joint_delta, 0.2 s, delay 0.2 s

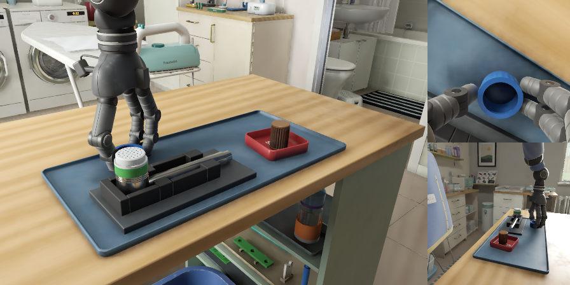R joints 130 5 -124 107 -50 30 -94, 671 102 31, 0 0 -100, 24 -97 0, 51, tips 0 -37 177, 15 37 178, -15 37 178. Torso joints 465. Camera 208 477 321, 54 -73 -42, -80 -60 2

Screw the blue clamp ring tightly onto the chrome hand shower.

R500500499500502500491481t500514496i500490498m500489498
